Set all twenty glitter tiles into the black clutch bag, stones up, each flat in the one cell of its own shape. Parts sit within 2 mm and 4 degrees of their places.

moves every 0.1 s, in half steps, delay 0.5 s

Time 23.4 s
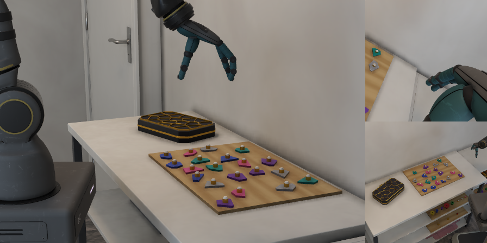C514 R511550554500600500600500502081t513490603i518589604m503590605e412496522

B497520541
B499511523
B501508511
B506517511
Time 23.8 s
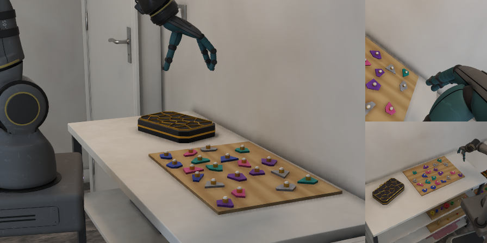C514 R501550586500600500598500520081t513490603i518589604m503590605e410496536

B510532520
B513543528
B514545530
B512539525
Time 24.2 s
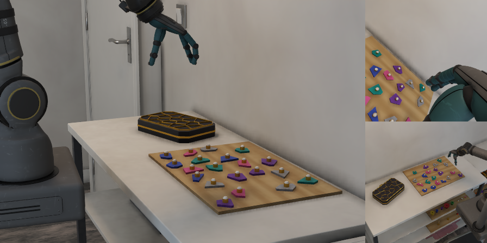C514 R494550599500600500596500528081t513490603i518589604m503590605e408496542

B508526517
hold
hold
hold
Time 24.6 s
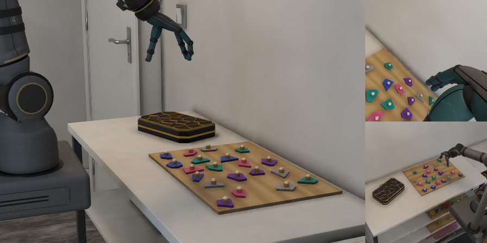C514 R490550622500600500594500535081t513490603i518589604m503590605e408496559

hold
hold
hold
hold
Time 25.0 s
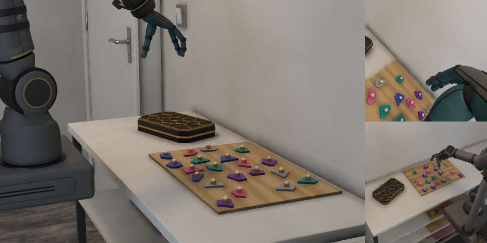C514 R488550631500600500593500538081t513490603i518589604m503590605e407496566

R502502499
R502514499e500514500
R502532499e500532500
R502550499e500548500
R503562500e501554502
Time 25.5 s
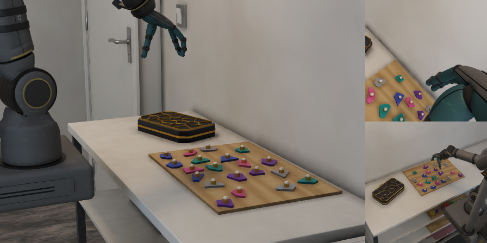C514 R488550631500600500593500538081t513490603i518589604m503590605e408496566

R503564500e501554502
R503560500e500554500
R502554499e500554500
R502546499e499554498
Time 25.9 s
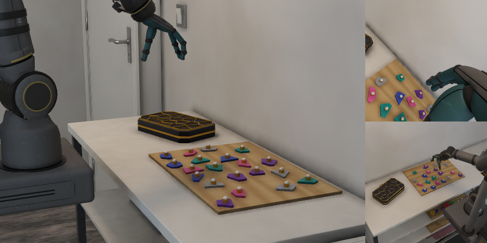C514 R488554631500600500593500538081t513490603i518589604m503590605e408500566

R502530499e499544498
hold
hold
hold
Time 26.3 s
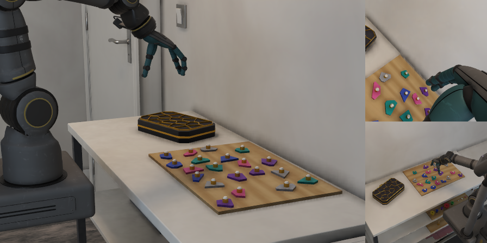C514 R488564631500600500593500538081t513490603i518589604m503590605e408509566

hold
R576508556t500504501i500497501m500496500
R652514611500498500500t500509501i500491501m500491500
R680532609498496501500t500511501i500489501m500488500
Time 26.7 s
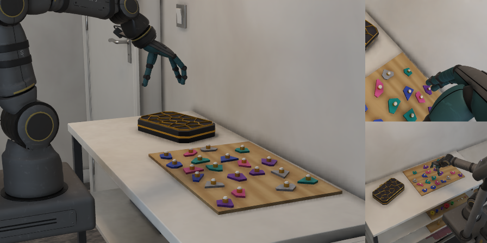C514 R488568631500600500593500538081t513490603i518589604m503590605e408515566

R646548541500492500500t500513500i500488500m500488500
R599560461502490499500t500511500i500490500m500488500
R572566408503488497500t500511500i500489500m500488500
R560574387503488497500t500513500i500489500m500488500
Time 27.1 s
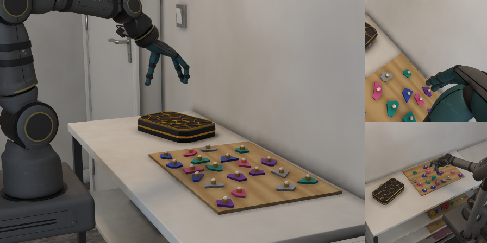C514 R497568638500600500592500538080t513493604i518585605m503586605e417514573

R551578379502486499500t500513500i500489500m500488500
R543578375502486499500t500511500i500488500m500488500
R537578377500486500500t500509500i500494500m500495500
R526578379500488500500t500503500i500494500m500495500
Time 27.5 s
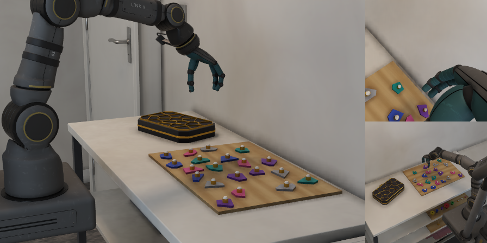C514 R517577640499600499590501543051t513507605i518571606m503571605e432517581

R511578383499486498500t500504500i500496500m500497500
R495578389499486498500t500504499i500495499m500497499
R483578393499486498500t501516495i500488496m500494498
R473574406500488500500t500503499i500497499m500498499
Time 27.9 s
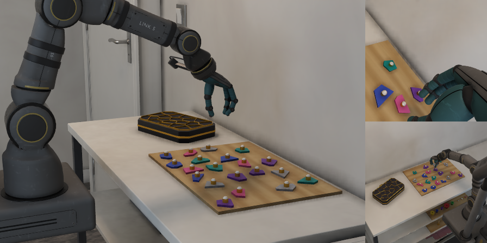C514 R525590620500600500587500550025t513521605i518558606m503558605e435517577

R467564421500488500500t500498501i500502501m500500501
R463552442i500506502m500502501
R466538461498492501500
R474524477
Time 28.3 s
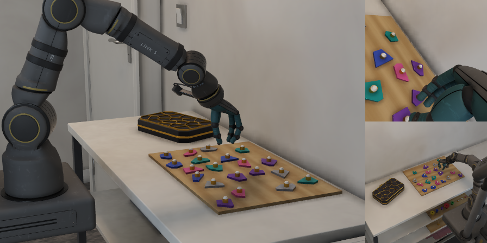C514 R525603601500600500583500556014t513527604i518552605m504554605e439518572

Rt500499500
hold
hold
hold
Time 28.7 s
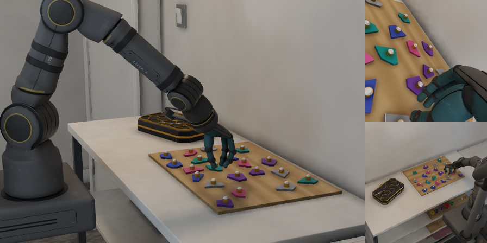C514 R520612590500600500580500560016t513526604i518554605m503554605e439518567

R501512502
R501524502
R501532502
R500532500
R500524500
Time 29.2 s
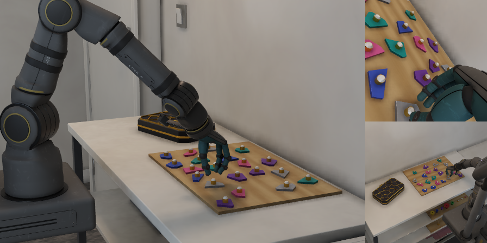C514 R518614589500600500579500561017t513525604i518554605m503554605e439518567

R500518500
hold
hold
hold
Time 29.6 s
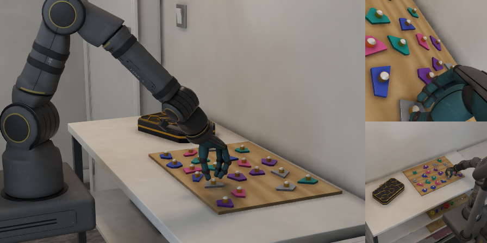C514 R518618589500600500579501562017t513525604i518554605m503554605e441519566

hold
Rt500505500i500495500m500495500
hold
Ri500495500m500495500
R501504502t500506500i500494500m500495500
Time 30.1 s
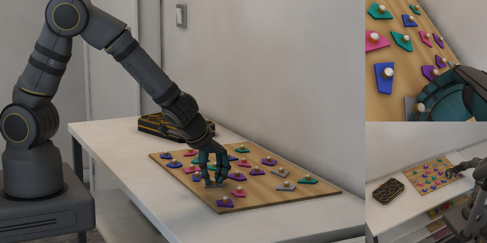C514 R518620589500600499579501561017t513525604i518554605m503554605e443519565

Rt500506500i500494500m500495500
R500504500t500501500i500493500m500495500
Rt500505498i500497498m500499499
Rt501509497i499495497m500498498
R500500500
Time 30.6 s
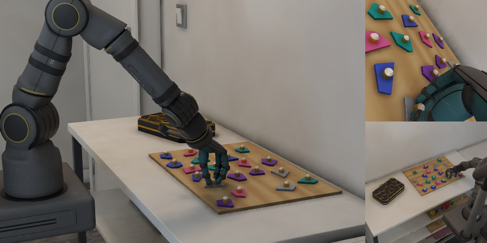C514 R518620589500600500579500561009t513528605i518550606m503549605e443519565

R500490500t501510497i499495498m500497499
R502474509500498500500
R500456523502496499500
R498442548502494499500
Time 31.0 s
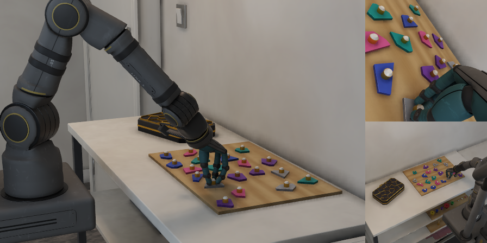C514 R518620589500600500579500561007t512528605i518547606m503547605e442519565

R495436576500490500500
R493438603500484500500
R491450626500480500500
R491468638500478500500
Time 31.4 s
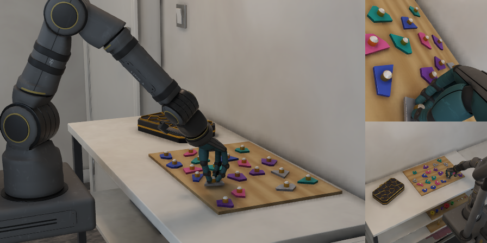C514 R518616590500600500578500562006t513529605i517548606m503548606e440519566

R489484645500478500500
R489494648500478500500
R489498648501478502500
R490498650503478500500
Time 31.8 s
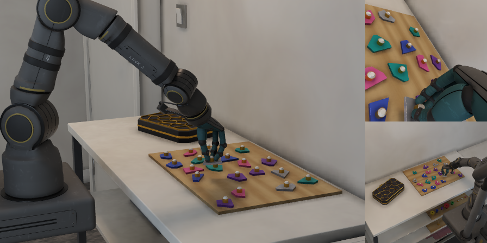C514 R517607605500600500573500568006t513529605i517548606m503548606e436517571

R490500650502478499500
R489500648502478499500
R489500648502478499500
R489500648502478499500
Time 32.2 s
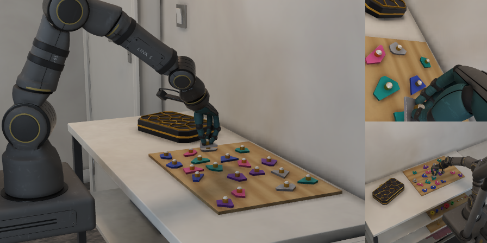C514 R515605629500600499564501577006t513529605i517548606m503548606e440519576

R489500648502478499500
R489500648500478500500
R489500648500478500500
R490500637502478499500
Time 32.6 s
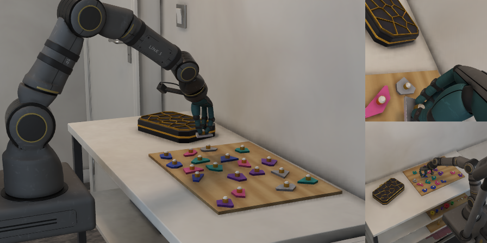C514 R513605654500600499554501584006t513529605i517548606m503548606e447523586

R491502623503480500500
R494506597503484500500
R495512571t500508498i500493498m501496498
R498514542502494499500
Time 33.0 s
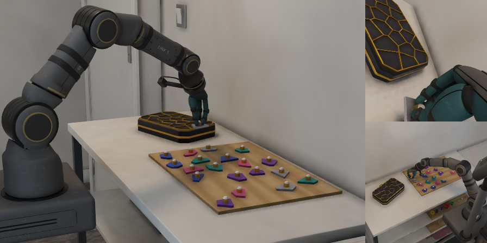C514 R511605678500600499543501590006t513529605i517548606m503548606e453533599

R499508521
hold
hold
hold
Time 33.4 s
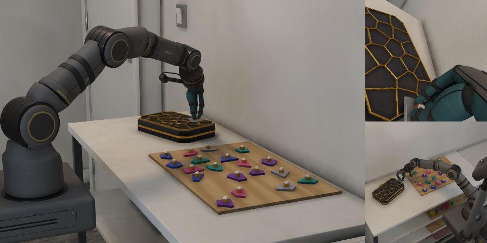C514 R510606697499600499534501594006t513529605i517548606m503548606e456545610

hold
hold
hold
R502498496
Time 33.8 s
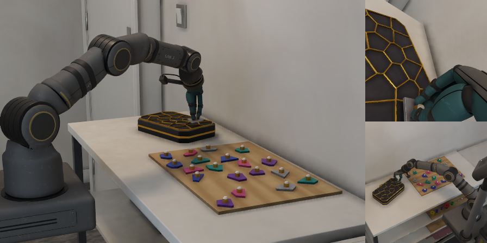C514 R509607699500600500533500595006t512529605i518547606m504547605e457548612

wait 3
R500506500
R500514500
R500520500
R500522500
R499520498
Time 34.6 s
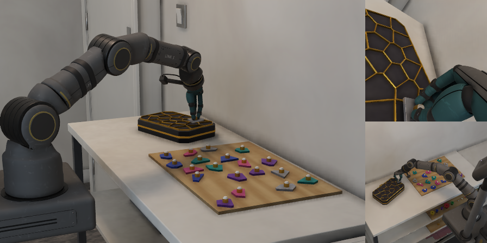C514 R510607699500600500533500595006t512529605i518547606m504547605e457548612

R499516498i500495498
R500510497
R502506499
R502504499
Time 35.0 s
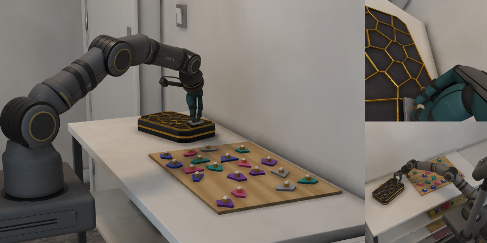C514 R510610699500600500533500595006t512529605i518547606m504547605e457549612

hold
hold
hold
R500500497t500505499i499498499m500498499
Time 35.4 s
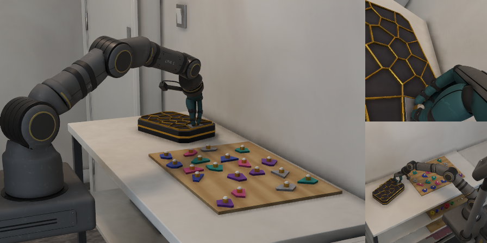C514 R509612699500600500533500595006t512529605i519547605m504547605e457549613

R500498497t500499500i500499500m500499500
Ri500501500m500501500
Rt500498500i500501500m500502500
Rt500498500i500502500m500503500
R502496499t500497500i500503500m500503500
R502484499t500495500i500506500m500505500
R502468496
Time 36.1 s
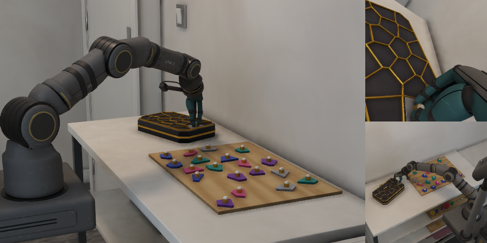C514 R509612699500600500533500595008t512528605i519548606m504548606e457549613

R503458482t500499500i499503500
R505456462
R510468430500498500500
R515480401
R519490374
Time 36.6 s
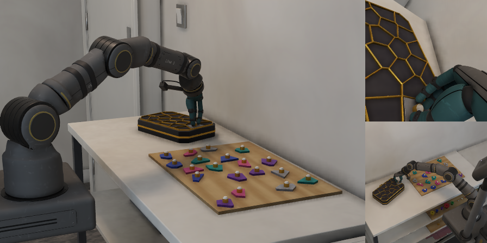C514 R510610699500600500533500595018t512523605i519553606m504553606e457549612

R521496354500496500500
R522498346
R523500340
R523500340498496501500
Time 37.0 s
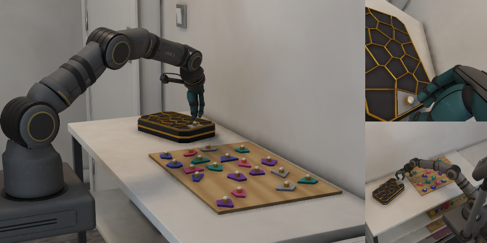C514 R511605690500600500532500595018t512524605i518554606m504554606e457541605

R523502337
R523516337500496503500
R524530342
R522540356500496503500
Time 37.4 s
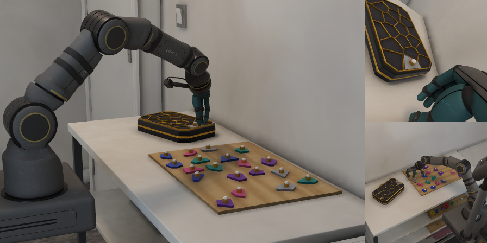C514 R515604666501600500531499595018t512524605i518554606m504554606e456530589

R519540377
R514534406
R508526434e502504480
R505516462
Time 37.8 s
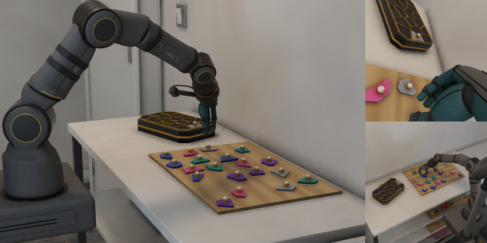C514 R518606640500600500529500596018t512524605i518554606m504554606e454526575

hold
hold
hold
hold
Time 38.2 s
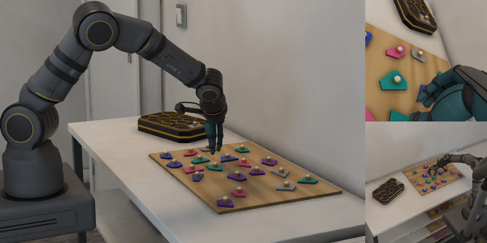C514 R521612623500600500528500596018t512524605i518554606m504554606e455527567

hold
hold
R501500502
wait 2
R500500500
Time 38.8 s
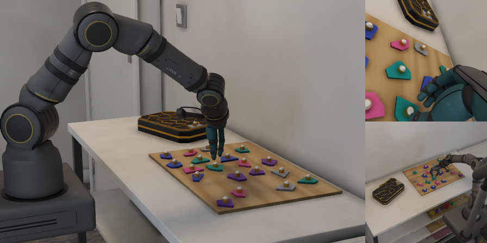C514 R521613621500600500528500596018t512524605i518554606m504554606e455527567

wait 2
R500512500
R499524498
R497532500
R500532500
R500524500
R500516500
R500508500
